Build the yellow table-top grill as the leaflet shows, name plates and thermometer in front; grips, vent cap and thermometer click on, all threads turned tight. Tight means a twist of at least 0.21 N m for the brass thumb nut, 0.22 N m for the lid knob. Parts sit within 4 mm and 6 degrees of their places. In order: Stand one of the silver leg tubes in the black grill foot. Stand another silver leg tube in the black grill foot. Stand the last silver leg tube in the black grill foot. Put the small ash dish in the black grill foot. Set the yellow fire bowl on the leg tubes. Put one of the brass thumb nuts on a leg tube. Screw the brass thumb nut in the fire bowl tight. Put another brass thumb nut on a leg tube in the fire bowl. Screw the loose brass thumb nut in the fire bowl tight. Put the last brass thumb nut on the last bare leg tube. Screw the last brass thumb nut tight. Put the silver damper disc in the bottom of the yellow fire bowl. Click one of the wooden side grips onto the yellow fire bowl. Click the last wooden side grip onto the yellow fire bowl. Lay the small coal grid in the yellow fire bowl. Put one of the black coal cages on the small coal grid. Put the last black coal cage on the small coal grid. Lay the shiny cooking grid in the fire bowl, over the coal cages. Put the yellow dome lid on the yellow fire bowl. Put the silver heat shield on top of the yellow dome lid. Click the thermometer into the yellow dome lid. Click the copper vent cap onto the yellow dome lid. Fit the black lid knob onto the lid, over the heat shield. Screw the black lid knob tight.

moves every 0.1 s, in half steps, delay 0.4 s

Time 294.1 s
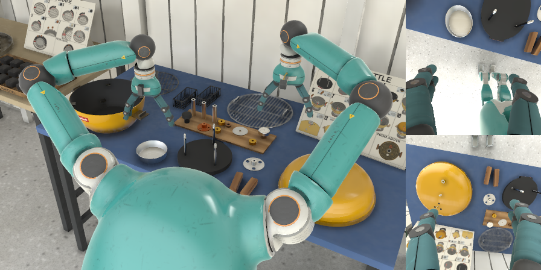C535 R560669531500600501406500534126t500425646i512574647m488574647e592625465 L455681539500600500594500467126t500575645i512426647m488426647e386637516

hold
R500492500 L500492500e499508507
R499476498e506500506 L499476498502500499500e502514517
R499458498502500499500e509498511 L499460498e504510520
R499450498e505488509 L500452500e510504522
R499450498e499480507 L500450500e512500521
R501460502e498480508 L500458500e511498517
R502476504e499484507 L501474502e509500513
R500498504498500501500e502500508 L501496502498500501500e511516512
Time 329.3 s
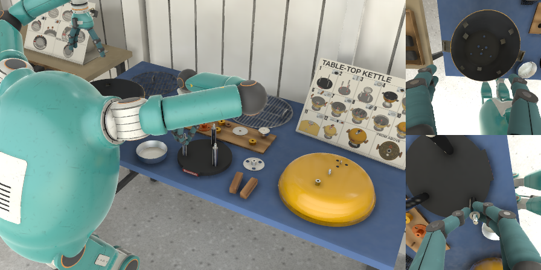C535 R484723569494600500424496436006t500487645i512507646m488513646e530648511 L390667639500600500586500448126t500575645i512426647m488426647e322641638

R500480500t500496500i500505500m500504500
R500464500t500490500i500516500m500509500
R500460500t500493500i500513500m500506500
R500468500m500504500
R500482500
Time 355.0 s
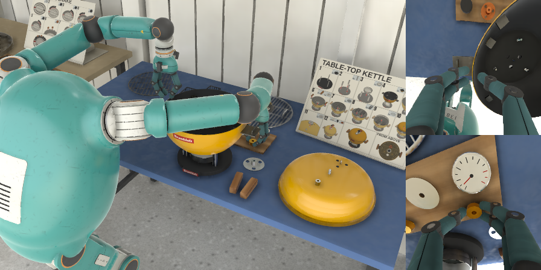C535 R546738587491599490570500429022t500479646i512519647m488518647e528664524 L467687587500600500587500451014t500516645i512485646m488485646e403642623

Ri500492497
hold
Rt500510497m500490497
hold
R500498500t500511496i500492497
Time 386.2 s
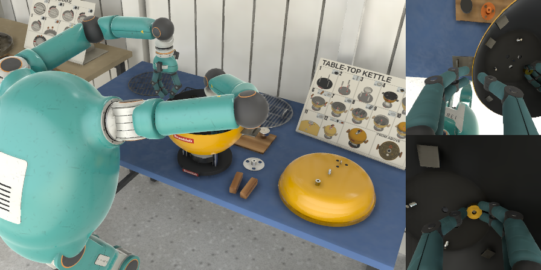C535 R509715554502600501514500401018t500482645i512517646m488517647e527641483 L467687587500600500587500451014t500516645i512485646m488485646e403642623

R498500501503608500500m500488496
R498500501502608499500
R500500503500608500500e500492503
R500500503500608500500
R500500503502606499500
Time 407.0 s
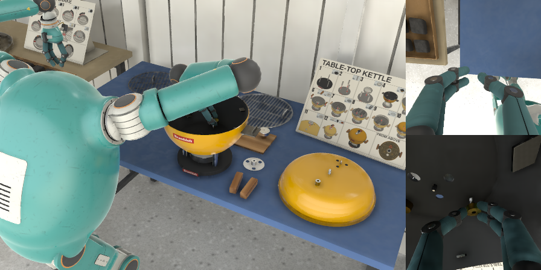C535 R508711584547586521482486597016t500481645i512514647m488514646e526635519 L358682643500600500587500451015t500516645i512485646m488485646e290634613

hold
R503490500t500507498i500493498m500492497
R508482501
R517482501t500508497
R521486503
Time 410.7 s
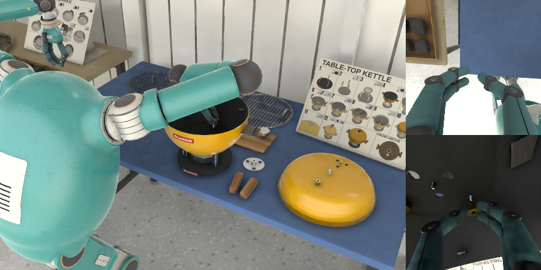C535 R508709584548584524482483597016t500481645i512514646m488514646e526635517 L358682643500600500587500451015t500516645i512485646m488485646e290634613

Rt500511496i500492497m500491496
Rt500512496i500491497m500490496
R496502498502500499500
R492504499
R489506499500500497500m500489495
R489504499
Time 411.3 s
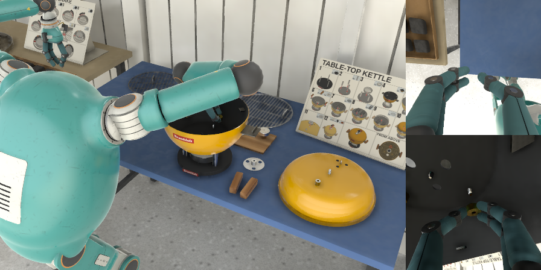C535 R511708584548584524482483597016t500481645i512514646m488514646e527635514 L358682643500600500587500451015t500516645i512485646m488485646e290634613

R490504498
R490504498500500497500
R492506499
R492508499
R494508500
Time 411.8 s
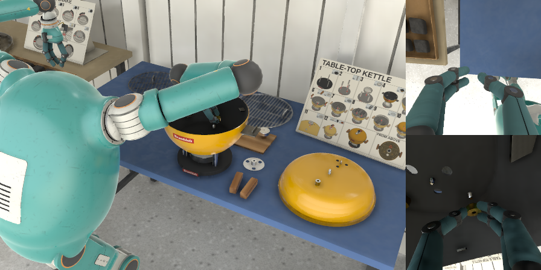C535 R509709584549584525481482597016t500482645i512514647m488514646e526635516 L358682643500600500587500451015t500516645i512485646m488485646e290634613

R497510500
R500510500
R500510500t500510497i500492497m500490496
R500510500t500507498i500494498m500492497
R500512500
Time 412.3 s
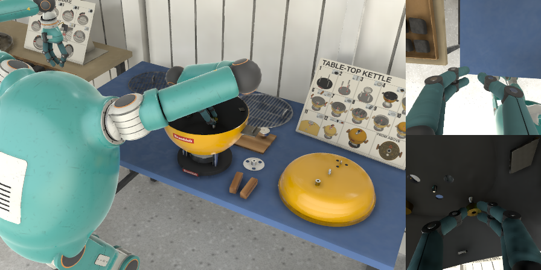C535 R507711583550583525481483597016t500482645i512514647m488514646e526636519 L358682643500600500587500451015t500516645i512485646m488485646e290634613

R500512500
R500512500t500508497
R500500500t500510496i500493497m500491496
hold
hold
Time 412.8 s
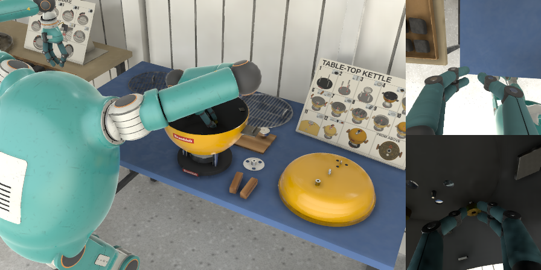C535 R507714583550583525481483597016t500481646i512514647m488514646e526638520 L358682643500600500587500451015t500516645i512485646m488485646e290634613

Rt500510497
hold
hold
Rt500506498i500496499m500494498
R500498500t500501500i500499500m500499500
Rt500499500i500501500m500501500
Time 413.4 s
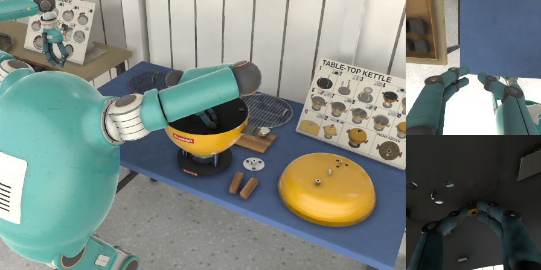C535 R507714583550583525481483597016t500481645i512514646m488514646e527638520 L358682643500600500587500451015t500516645i512485646m488485646e290634613

Rt500497500i500502500m500503500
R501500502493500514500t500496500i500503500m500504500
R504500502486500527500t500494500i500509500m500508500
R507498502485500534500i500509500m500508500
R506500500485500534500
R504500502485500534500m500504500
R505500503486500536500
R505500503486500536500
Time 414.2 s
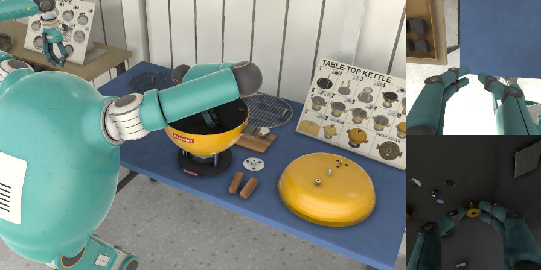C535 R507714583539590519483487598028t500475646i512520647m488520646e527637517 L358682643500600500587500451015t500516645i512485646m488485646e290634613

R505500503485500531500
R503500503490498519500
R501500502498500507500
hold
R499500498500500500500
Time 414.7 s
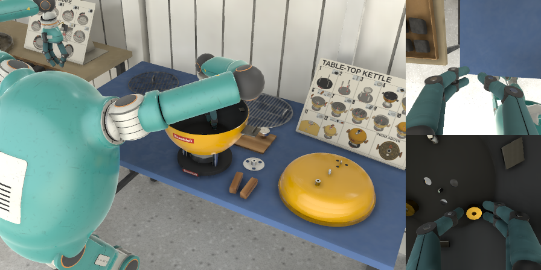C535 R508714584507600505486496599035t500473646i512525647m488525646e528637512 L358682643500600500587500451015t500516645i512485646m488485646e290634613

Rt500505500i500495500m500496500
R500500500500502500500
R500500500500504500500t500505500i500495500m500496500
R500500500500506500500t500505500i500495500m500496500
R500500500500510500500t500505500i500495500m500496500
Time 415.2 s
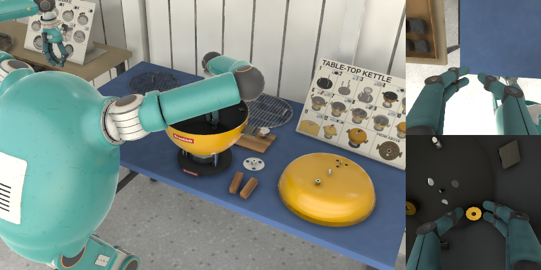C535 R508714584501600502486498599035t500473646i512525647m488525646e528638513 L358682643500600500587500451015t500516645i512485646m488485646e290634613

R500500500500520500500t500501500i500495500m500496500
R500500500500532500500i500494500m500501500e497490503
R500502500500562500500i500494500
R500502500501592502500i500494500
R500500500501604502500t500505498i500498499m500495499
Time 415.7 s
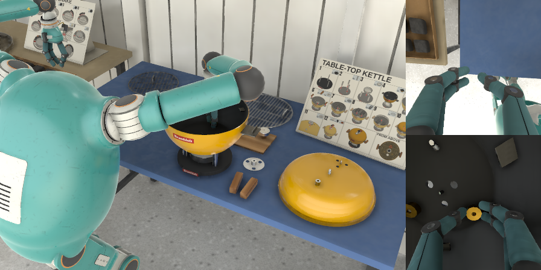C535 R508714584501600502493498600022t500480646i512517647m488521647e528638513 L358682643500600500587500451015t500516645i512485646m488485646e290634613

R502500499501606502500t500511496i500495497m500491498
R503502497500608500500t500515494i500491495m500487496e498494501
R503500497498608501500i500490495m500486496
R502500496500608503500
R500500494501606502500i500490496e497492500
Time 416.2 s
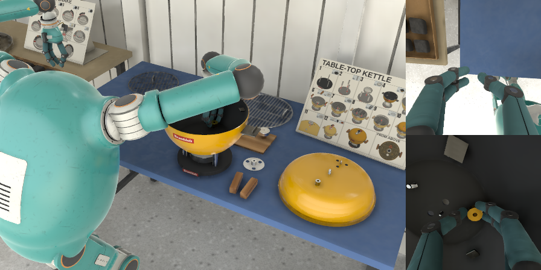C535 R507714584501600503553497585019t500481645i512511647m488522647e528637514 L358682643500600500587499451015t500516645i512485646m488485646e290634613

R499500493501606502500
R498500491500608503500
R497500490498608504500
R494500490498608504500e497492503
R492500491500606503500
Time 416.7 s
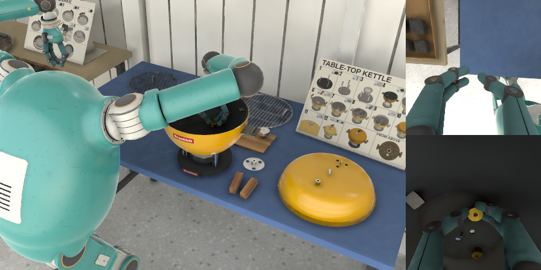C535 R508714586502600503600498491015t500484644i512511646m488521647e527636514 L358682643500600499587500451015t500516645i512485646m488485646e290634613

R489500491500606503500
R488500492500606503500
R486500493501606504500e497494503
R485500495501606504500e497492503
R485500497501606504500e497492503
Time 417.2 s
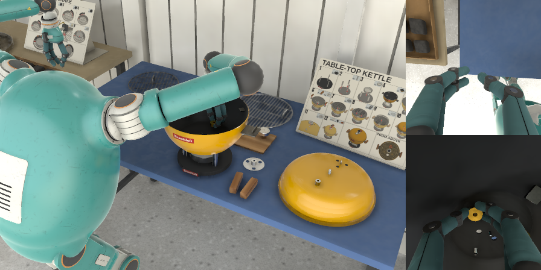C535 R510714585502600503545502411015t500484644i512511646m488521647e527635514 L358682643500600500587500451015t500516645i512485646m488485646e291634613

R484500500501606504500t500514495i500493497
R484500503503606503500
R485498505503606503500
R487498506503606503500
R488500508503606503500e495490510
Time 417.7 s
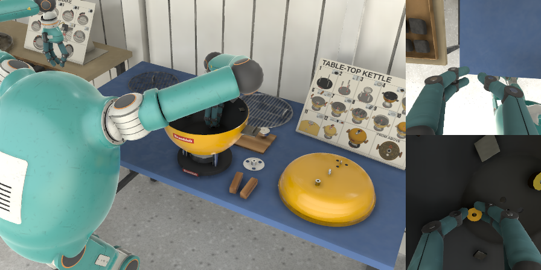C535 R510714584502600502448503415015t500483645i512509646m488519646e526633514 L359682643500600500587500451015t500516645i512485646m488485646e291634613

R489500509503606503500
R492500509503606500500
R495500510503606500500
R497500508503606503500
R498500510503598503500e497490503
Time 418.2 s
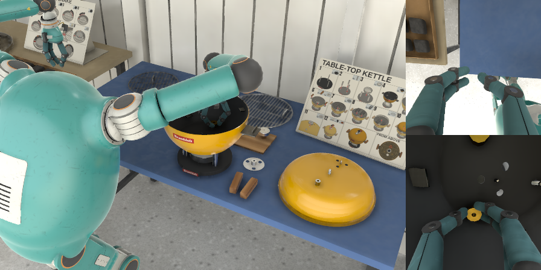C535 R509714583502600502400502499015t500482645i512509645m488519646e526632514 L358682643500600500587500451015t500516645i512485646m488485646e290634613

R499500508503562500500
hold
Rt500515494i500495498
hold
R501500502500500500500
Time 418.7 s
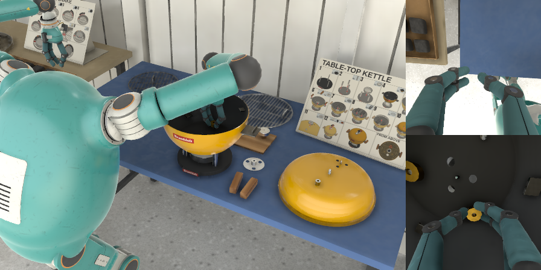C535 R508714583501600502440500580015t500482645i512509645m488519646e525631515 L358682643500600500587500451015t500516645i512485646m488485646e290634613

hold
hold
hold
R500500500500500500500
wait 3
R501500502500498500500
R501500504500490500500t500507498i500497499m500494498
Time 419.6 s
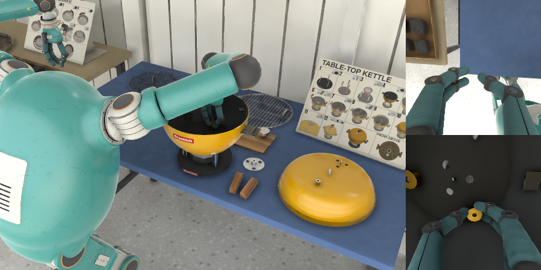C535 R508714583502600502444500583014t500483645i512509646m488520647e525630515 L358682643500600500587500451015t500516645i512485646m488485646e290634613

R504500507501476502500t500499500i500501500m500501500
R504500507502440499500t500499500i500501500m500502500
R504500507502402499500t500498500i500503500m500503500
R501500507499386498500t500498500i500504500m500504500e501504502
R501500507499382498500t500496499i500513500m500505500
R500500506499380498500t500496499i500514500m500501500
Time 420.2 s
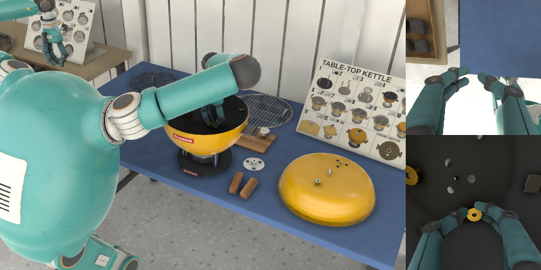C535 R508714583501600502437500578016t500482645i512510646m488520647e525631515 L358682643500600500587500451015t500516645i512485646m488485646e290634613

R500500503499380498500t500496499e502502499
R500500500499382498500t500497500i500504501
R498500501499382498500t500500501i500500501
R500502500499382498500t500502501e502504499
R500500500499382498500
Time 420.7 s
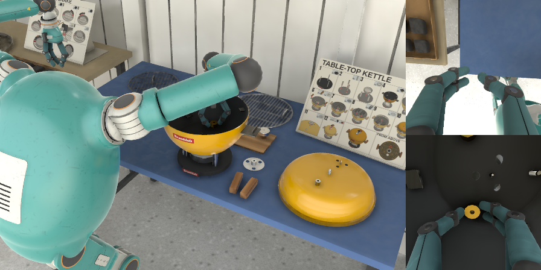C535 R508714584502600502401502487031t500475645i512521646m488525647e526633515 L358682643500600500587500451015t500516645i512485646m488485646e290634613

R497498500499382498500
R497500500499382498500e502504499
R500500500499382498500
R500500500499384498500
R499502498499384498500e502502496
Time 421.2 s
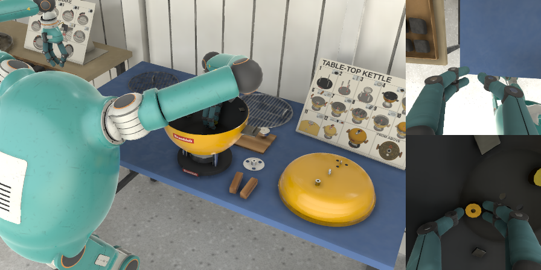C535 R508714584502600502468503405033t500474646i512525647m488524647e526634515 L358682643500600500587500451015t500516645i512485646m488485646e290634613

R499500498499382498500
R500500500499382498500
R500500500499382498500e502504499
R499500498499382498500
R499500498499382498500
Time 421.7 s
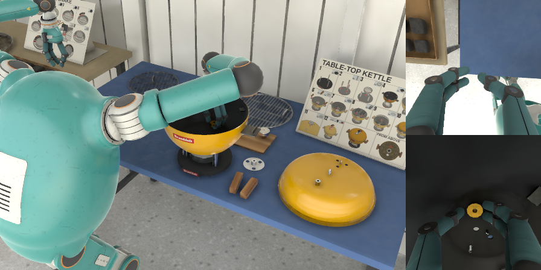C535 R508714584502600502571500429032t500475646i512525647m488524647e527635514 L358682643500600500587500451015t500516645i512485646m488485646e290634613

R502502499499384498500e500500497
R502500499499382498500
R500498500499382498500
R502500499499382498500
R502502499499384498500e500502500
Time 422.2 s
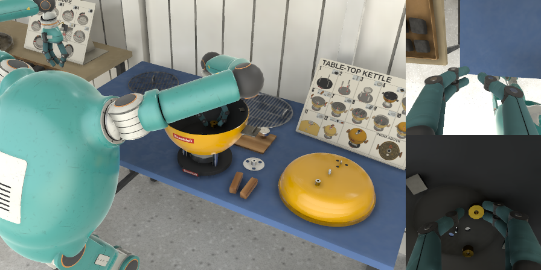C535 R508714584502600502595497532032t500475646i512525647m488524647e527637514 L358682643500600500587500451015t500516645i512485646m488485646e290633613

R500500500499390498500
R500498500499432498500
R500500500500476500500
hold
hold
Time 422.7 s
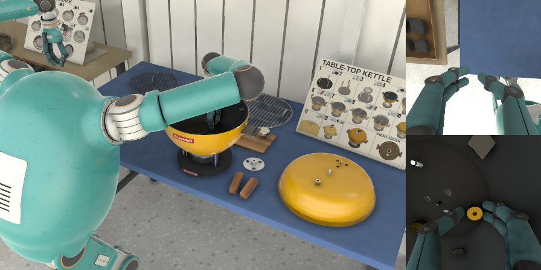C535 R508714584502600502514497599032t500475646i512525647m488524647e528638513 L358682643500600500587500451015t500516645i512485646m488485646e290634613

R500500500500502500500t500505500i500495500m500495500
R500500500500504500500t500506500i500494500
R500500500500508500500t500506500i500494500m500495500
R500500500500510500500t500506500i500494500m500495500
R500500500500518500500t500501500i500494500m500499500
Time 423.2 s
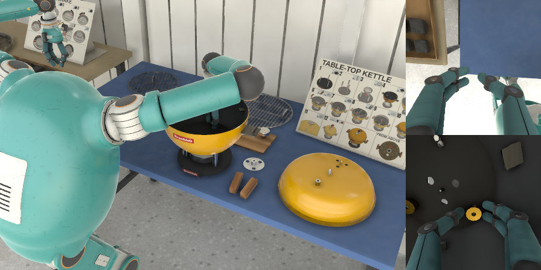C535 R508714584502600503483498598032t500475646i512525647m488524647e528638513 L358682643500600500587500451015t500516645i512485646m488485646e290634613

R500500500500534500500t500500499i500494499
R500500500500564500500i500497499
R500500500501590502500t500509497i500496498m500493498e499492498
R500500500501604502500t500514495i500493497m500487496
R500500500501608502500t500518493i500490496m500483494
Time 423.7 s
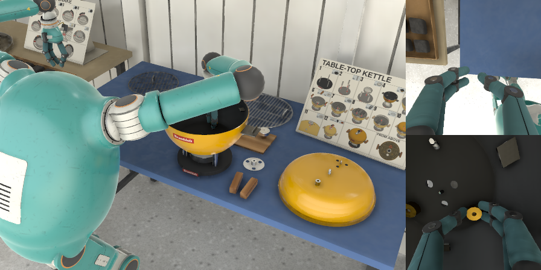C535 R508714584502600503492498600021t500480646i512516647m488520647e528638513 L358682643500600500587500451015t500516645i512485646m488485646e290634613

R502500499501608502500t500516494e497492503
R500500497501608502500
R500500497500608503500i500489496m500482494
R499500496500608503500
R498500494500608503500
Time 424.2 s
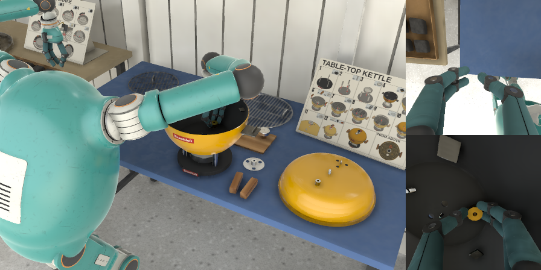C535 R508714584502600503559497580018t500483645i512514646m488521647e528637514 L358682643500600500587500451015t500516645i512485646m488485646e290634613

R498500494500606503500e499494498
R495500494500608503500
R495500494500608503500
R494500492500606503500e497490500
R492500494500606503500
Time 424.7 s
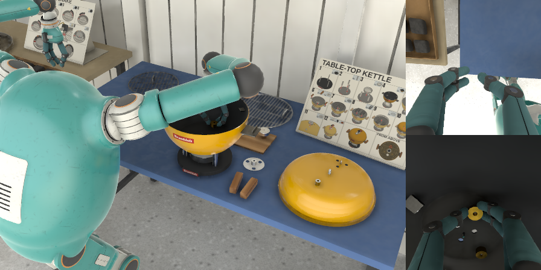C535 R508714585502600503598499482017t500483645i512514647m488521647e527636514 L358682643500600500587500451015t500516645i512485646m488485646e290634613

R490500495500608503500
R489500496500608503500
R489500496503606503500
R487500498503606503500e497490500
R489500499501606504500e495488504
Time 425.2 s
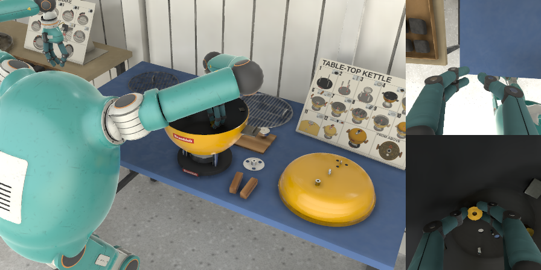C535 R509714585502600503537502407017t500483646i512514647m488520647e527634514 L358682643500600500587500451015t500516645i512485646m488485646e291634613

R488500502501606504500
R490500503501606502500i500492497m500485495
R490500503501606502500
R491500505503608503500e497490503
R491500505504608502500
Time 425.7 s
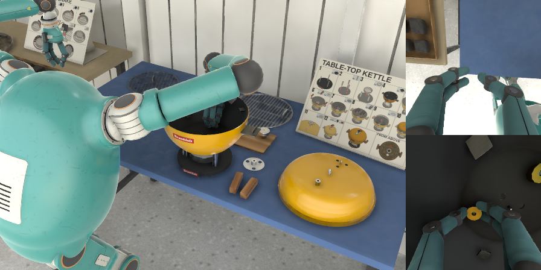C535 R510715584502600502440503420017t500482646i512513646m488519647e526633514 L358682643500600500587500451015t500516645i512485646m488485646e291634613

R492500506503606500500
R495500507503606503500
R497500505503606503500
R497500505501600502500e497490503
R498500504501562502500
